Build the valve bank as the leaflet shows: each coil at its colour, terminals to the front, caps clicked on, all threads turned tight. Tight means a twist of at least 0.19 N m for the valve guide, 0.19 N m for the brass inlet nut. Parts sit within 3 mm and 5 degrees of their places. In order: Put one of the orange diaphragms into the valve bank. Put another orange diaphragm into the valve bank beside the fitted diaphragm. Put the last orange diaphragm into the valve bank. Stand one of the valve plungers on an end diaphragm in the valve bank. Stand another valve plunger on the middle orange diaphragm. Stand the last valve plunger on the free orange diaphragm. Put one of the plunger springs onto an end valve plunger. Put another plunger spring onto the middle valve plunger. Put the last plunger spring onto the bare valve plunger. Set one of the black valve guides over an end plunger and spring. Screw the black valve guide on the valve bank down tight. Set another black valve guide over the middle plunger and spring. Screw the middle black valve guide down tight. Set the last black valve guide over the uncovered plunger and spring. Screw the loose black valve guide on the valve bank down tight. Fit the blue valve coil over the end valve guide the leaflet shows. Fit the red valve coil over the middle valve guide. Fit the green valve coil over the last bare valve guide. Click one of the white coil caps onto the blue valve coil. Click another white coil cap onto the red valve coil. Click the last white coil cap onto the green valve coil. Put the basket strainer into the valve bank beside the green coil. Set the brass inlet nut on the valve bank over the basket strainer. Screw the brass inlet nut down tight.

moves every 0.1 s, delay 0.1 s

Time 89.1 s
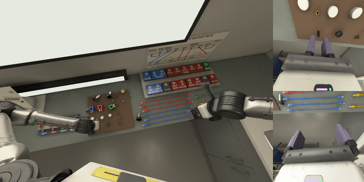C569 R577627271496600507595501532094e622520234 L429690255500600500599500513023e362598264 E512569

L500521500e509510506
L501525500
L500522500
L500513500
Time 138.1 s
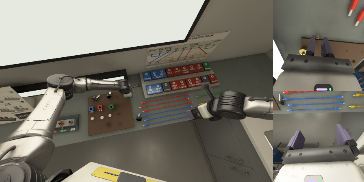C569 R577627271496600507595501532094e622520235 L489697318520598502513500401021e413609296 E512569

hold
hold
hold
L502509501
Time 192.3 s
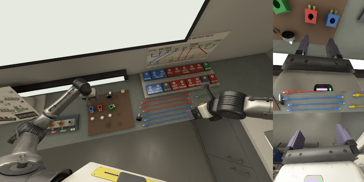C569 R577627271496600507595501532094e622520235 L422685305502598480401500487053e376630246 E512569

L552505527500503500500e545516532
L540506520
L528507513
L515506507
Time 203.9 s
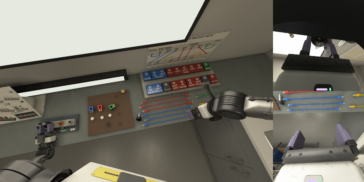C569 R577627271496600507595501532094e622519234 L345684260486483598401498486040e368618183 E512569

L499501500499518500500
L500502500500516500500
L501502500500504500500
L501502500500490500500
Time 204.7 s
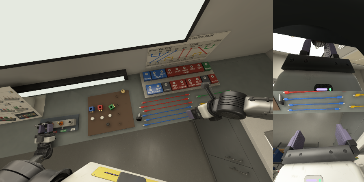C569 R577627271496600507595501532094e622520234 L345684260491483598400498491040e367618184 E512569

hold
hold
hold
hold
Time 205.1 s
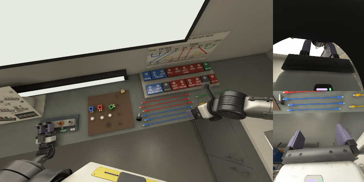C569 R577627271496600507595501532094e622520234 L345685260486484598401498486040e369619183 E512569

L500501500
L500503500
L500505500
L500505500
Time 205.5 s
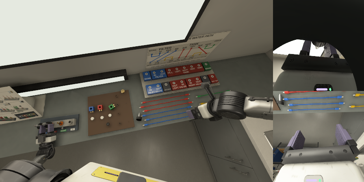C569 R577627271496600507595501532094e622520234 L345685260486484598401498486040e369620183 E512569

L500505500
L500506500
L500506501
L500505501
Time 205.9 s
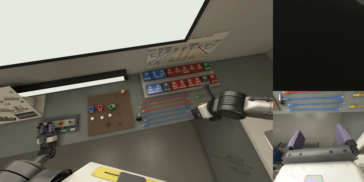C569 R577627271496600507595501532094e622520234 L345687260486483598401498486040e370622184 E512569

L500504500
L500500500
hold
hold
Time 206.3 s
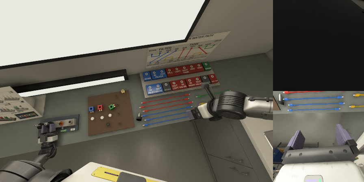C569 R577627271496600507595501532094e622520234 L345688260486484598401499486040e370622185 E512569

hold
hold
hold
L500500499500500500516
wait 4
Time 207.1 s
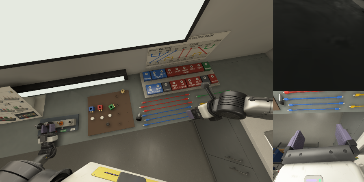C569 R577627271496600507595501532094e622520234 L345688260486484598401498486040e370622185 E512569

hold
hold
hold
L500491500498500499500
L500483500494499499500
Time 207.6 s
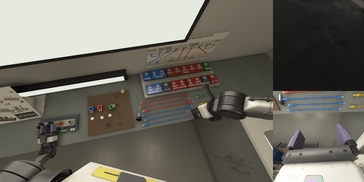C569 R577627271496600507595501532094e622520234 L345688260486484598401498486056e370622185 E512569

L498483500485496498500
L497489501478493496500
L498494502475490494500
L498496501476488493500
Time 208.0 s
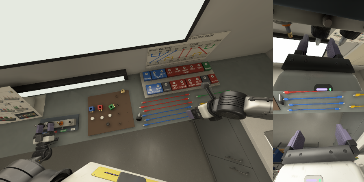C569 R577627271496600507595501532094e622520234 L344683260480503598402498481056e364609178 E512569

L499499500478488493500
L498501500481488494500e523505472
L498502500484489494500
L500502500487491494500e517510486
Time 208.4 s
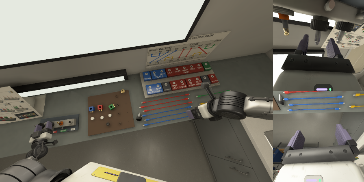C569 R577627271496600507595501532094e622520234 L343682261466535587407498464056e367604167 E512569

L500501501489493494500
L499502501489493494500e475479516
L497503500488492494500e476479517
L499504499486491492500e487490512
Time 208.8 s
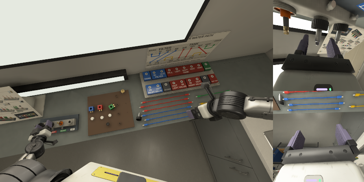C569 R577627271496600507595501532094e622519234 L343682261461552576411499454056e366602167 E512569

L500504499485491491500e492495508
L500504500484492489500e492496509
L500504500482494488500e490495512
L501503500481496486500e488493515
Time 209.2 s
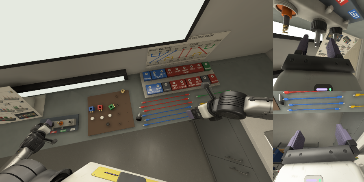C569 R577627271496600507595501532094e622520234 L342684261460571558417499444056e362598171 E512569

L503503500479498484500e485491520
L503503499478499483500e483490525
L503502499477500482500e481488530
L503502498477500482500e484492531
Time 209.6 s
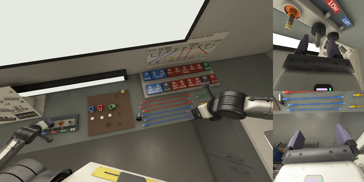C569 R577627271496600507595501532094e622519234 L343685261475591533419499441056e356595179 E512569

L504501498478500484500e490501527
L504501498482500486500e496508520
L503500498489500491500e499508511
hold
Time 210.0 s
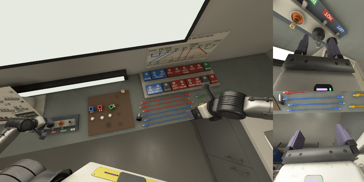C569 R577627271496600507595501532094e622520235 L344686260497600504419500441056e352595190 E512569

hold
hold
L500510500e505512499
L500520500500500500492e510523498
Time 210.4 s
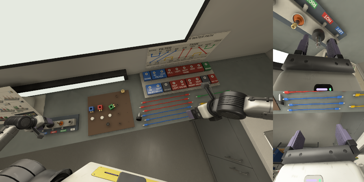C569 R577627271496600507595501532094e622520235 L345685260500600500419500441056e352596191 E512569

L501523499e510523500
L501517500500496500500
L499509501500479500500
L500504501500459500500
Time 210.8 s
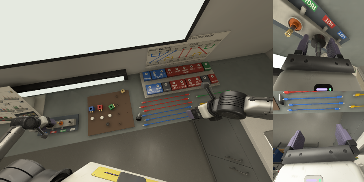C569 R577627271496600507595501532094e622519234 L345693260500600500420500440053e355604191 E512569

L501501499500449500500
L500500500500447500500e520525490
L499500500500447501500
L500500500500446501500
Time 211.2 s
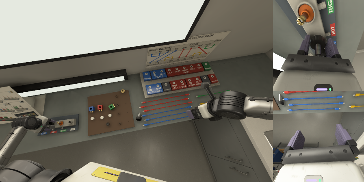C569 R577627271496600507595501532094e622519235 L345694260501600500472500404048e361612188 E512569

L500500500500446500500
L500500500500447500500e523527498
L500500500500447500500
L501500500500446500500
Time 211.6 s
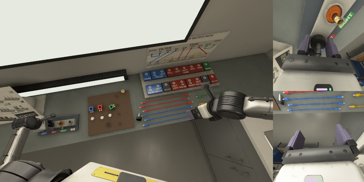C569 R577627271496600507595501532094e622520235 L344694260500600500547500412048e370623186 E512569

L500500500500447500500
L500500500500447500500
L500501500500447500500e527526509
L500500501500446500500
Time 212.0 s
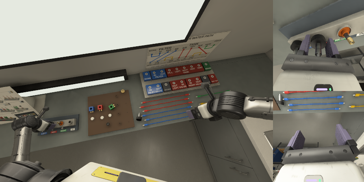C569 R577627271496600507595501532094e622520235 L345694260500600501595500468048e380633187 E512569

L501500501500447500500
L500500500499451500500
L500501500499468500500
L500500500500487500500
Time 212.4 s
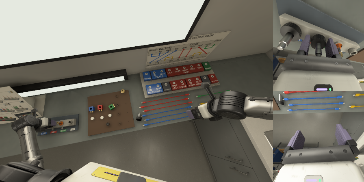C569 R577627271496600507595501532094e622519234 L345694260500600500591500541048e391642192 E512569

hold
L500500499500500500487
hold
hold
hold
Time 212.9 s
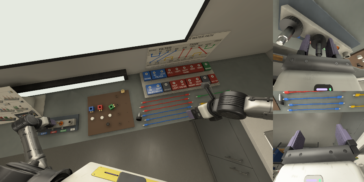C569 R577627271496600507595501532094e622519234 L345694260500600500586500552048e393644193 E512569

hold
hold
L499500501500504501500
L499500501500521501491
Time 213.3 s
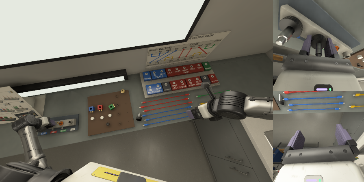C569 R577627271496600507595501532094e622519234 L345694260500600500586500552041e393644193 E512569

L499500501500539500500
L499500501500550500500e476480487
L500500501500552500500
L500500501500552500500
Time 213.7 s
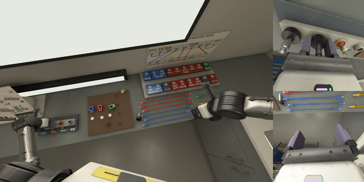C569 R577627270496600507595501532094e622519234 L345694260500600500600500508041e386638190 E512569

L500500501500552500500
L501500501500552500500
L501500501500552500500e477476496
L501500500500552500500
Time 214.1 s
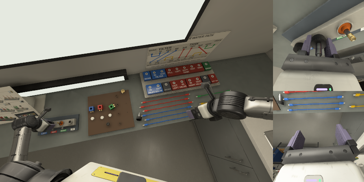C569 R577627271496600507595501532094e622519234 L344694260500600500579500439041e375628186 E512569

L502500500500552500500
L502500500500552500500
L502500500500552500500e481477503
L502500499500552500500
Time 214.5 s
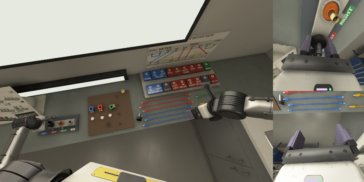C569 R577627271496600507595501532094e622519234 L344694260500600500517500401041e366618187 E512569

L502500499500552500500
L502500499500552500500
L502500498500552500500e485478508
L502500498500552500500
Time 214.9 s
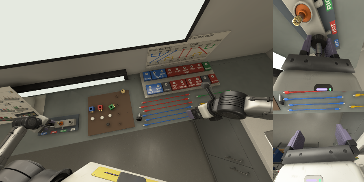C569 R577627271496600507595501532094e622519234 L344694260500600500454500411041e358608190 E512569

L502500498499548500500
L502500497499531500500
L501500497499513500500
hold
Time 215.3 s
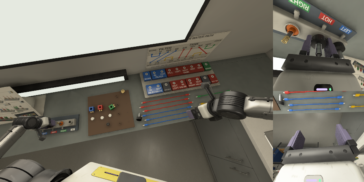C569 R577627271496600507595501532094e622520234 L345694260500600500407500464041e353600194 E512569

hold
L500500499500500500500
hold
hold
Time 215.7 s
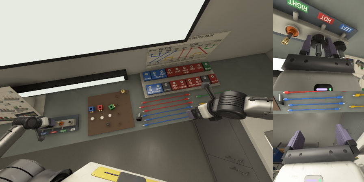C569 R577627271496600507595501532094e622520234 L344694260500600500406500467041e353600194 E512569

hold
L500500500500500500500
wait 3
L500500499500500500510
L500500500500500500508
hold
hold
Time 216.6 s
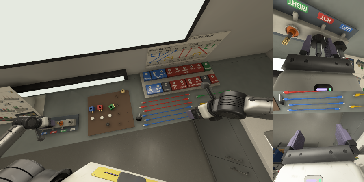C569 R577627271496600507595501532094e622520234 L344694260500600500405500467041e353600194 E512569

L500500500500499500500
L500500499500484500500
L501500498499463500500
L501500497500448499500
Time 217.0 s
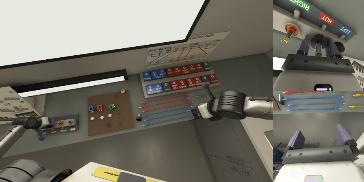C569 R577627271496600507595501532094e622519234 L344694260500600500408500460049e353601194 E512569

L501500499500444500500
L500500500500443500500e519526488
L500500501500443500500
L500500500500443500500
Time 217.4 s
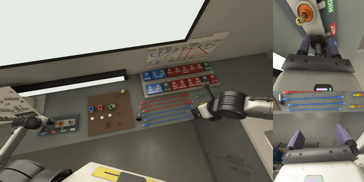C569 R577627271496600507595501532094e622519234 L345694260500600500472501404049e359610189 E512569

L500500500500443500500e522527494
L500500500500443500500
L501501500500443500500
L500500500500443500500e526527501
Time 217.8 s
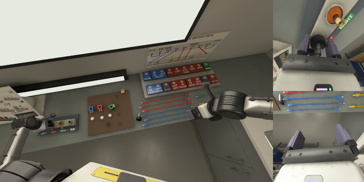C569 R577627271496600507595501532094e622519234 L345694260500600501541500409049e368621186 E512569

L500500500500443500500
L500500500499443500500
L500500500499443500500
L500500501500443500500e529527511
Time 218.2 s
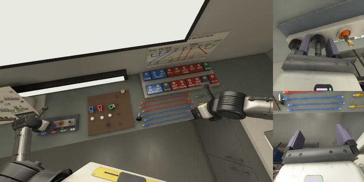C569 R577627271496600507595501532094e622520235 L345694260500600500597500477049e379632187 E512569

L500501500500444500500
L500501500500443500500
L499500500500443501500
L500500500500443500500
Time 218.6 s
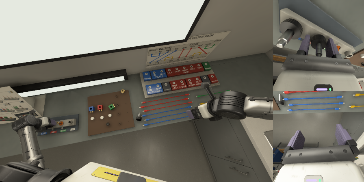C569 R577627271496600507595501532094e622519234 L344694260500600500584500555049e391642192 E512569

L501500500500444500500
L500500500499444500500
L500500500499443500500
L500500501500443500500
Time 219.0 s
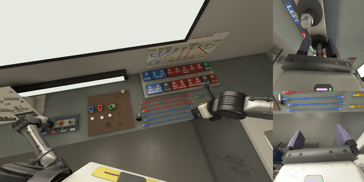C569 R577627271496600507595501532094e622519234 L345694260500600500518500598049e402650201 E512569

L500500501500444500500
L500500500500444500500
L500500500499443500500
L500500500499443501500
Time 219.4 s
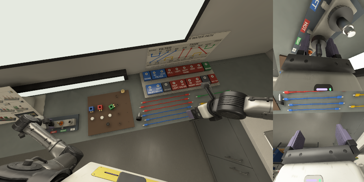C569 R577627271496600507595501532094e622519234 L345694260500600500441500581049e412655215 E512569

L500500501499444501500
L500500500500458500500
L500500500500479500500
hold
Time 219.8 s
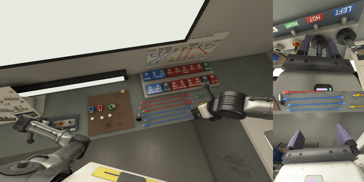C569 R577627271496600507595501532094e622520234 L345694260501600500403501526049e420656230 E512569

L500500500500500501487
L500500501500501500500
L500500500
hold
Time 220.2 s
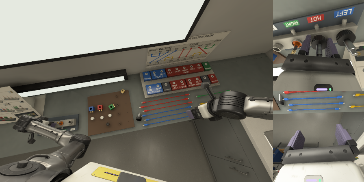C569 R577627271496600507595501532094e622519234 L345694260500600500403500524041e421656230 E512569

L501500499500500500492
L501499499500514500500
L500499500500536500500
L500500499500552500500
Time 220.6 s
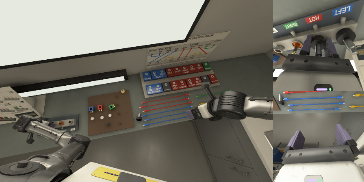C569 R577627271496600507595501532094e622520234 L345694260500600500405500530040e420656229 E512569

L500499499500557500500
L501499499500558500500
L501499499500558500500
L501499499500558500500
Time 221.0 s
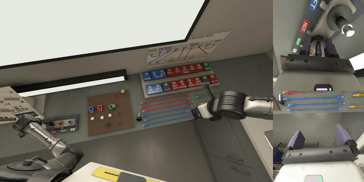C569 R577627271496600507595501532094e622519234 L344694260500600500461500592040e413655215 E512569

L501499499500558500500
L501499499500558500500
L501499499500558500500
L501499499500558500500
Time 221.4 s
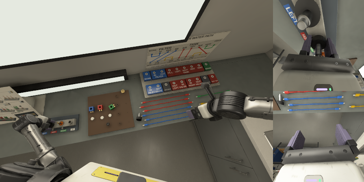C569 R577627271496600507595501532094e622520234 L345694260500600500539500592040e403650202 E512569

L501499499500558500500
L501499499500558500500
L501499499500558500500
L501499499500558500500
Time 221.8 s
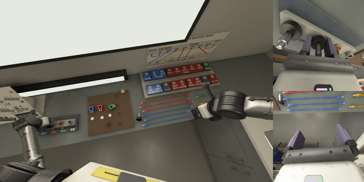C569 R577627271496600507595501532094e622520234 L345694260500600500590500544040e391642192 E512569

L500499499500558500500
L500499499500558500500
L500499499500558500500
L500499499500558500500e474473495
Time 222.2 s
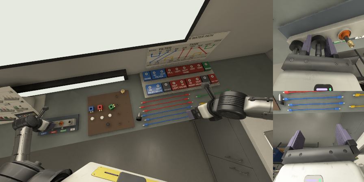C569 R577627271496600507595501532094e622520234 L345694260500600501590500456040e378631187 E512569

L500499499500558500500
L500499499500557500500
L500499499500558500500
L500499499500558500500e478473504
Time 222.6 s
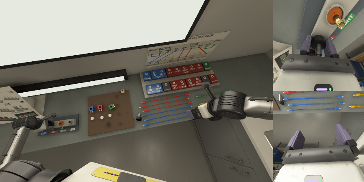C569 R577627271496600507595501532094e622520234 L345694260500600500530500405040e368620186 E512569

L500499499500558500500
L500499499500558500500
L500499499500557500500
L500499499500557500500e483476511
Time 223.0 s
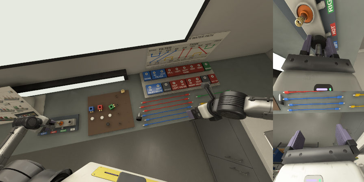C569 R577627271496600507595501532094e622519234 L345694260501600500451500413040e359609189 E512569

L500499499500557500500
L500499499500543500500
L500499499500521500500
hold
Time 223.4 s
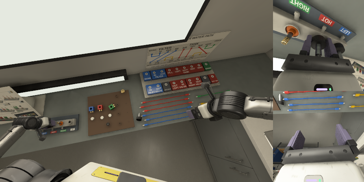C569 R577626271496600507595501532094e622519234 L345694260500600500407500463040e353600194 E512569

hold
L500499500500500500510
L500499500500500500508
hold
hold
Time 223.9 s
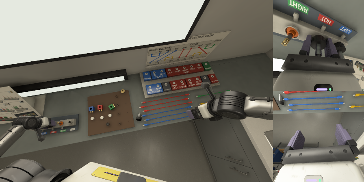C569 R577626271496600507595501532094e622519234 L345694260500600500406500465046e352599195 E512569

L500500500500495500500
L500500500500475500500
L500500500500455500500e513520488
L501500499500445500500
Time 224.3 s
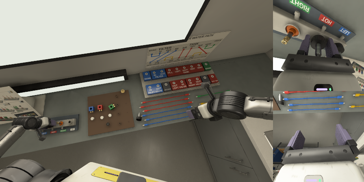C569 R577626271496600507595501532094e622519234 L345694260500600500412500452048e353601194 E512569

L501501499500444500500
L500500500500443500500
L500500501500443500500e521527491
L500500500500443500500
